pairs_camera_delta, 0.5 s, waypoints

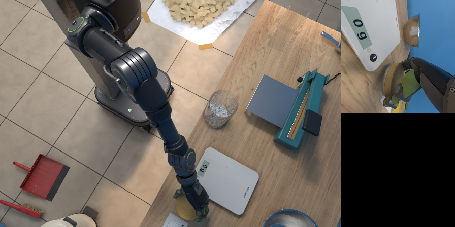R 69 315 873, -34 73 59, 85 51 -14, 83, tips 16 -7 111, 25 106 107, 7 102 114, -11 96 111, -29 94 93. Camera 981, 1 -27 -96

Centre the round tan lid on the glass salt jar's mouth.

position x=+42 y=-149 z=-68 rotation rx=-0.1 ry=-1.9 rz=-7.2 grip=-3 thumb thumb_x=+0 thumb_y=+10 thumb_z=+1 index index_x=+0 index_y=-11 index_z=+5 middle middle_x=+0 middle_y=-4 middle_z=+1 ring ring_x=+0 ring_y=+0 ring_z=+0 little little_x=+0 little_y=+0 little_z=+0
